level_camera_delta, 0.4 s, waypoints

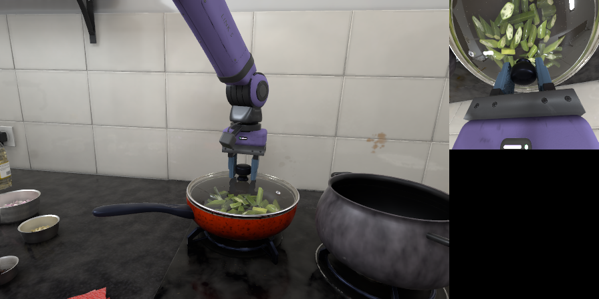R 50 186 554, 0 100 0, -97 0 24, 39. Camera 339, 1 23 97, 100 -3 0

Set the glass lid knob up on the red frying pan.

R499503500500500500490
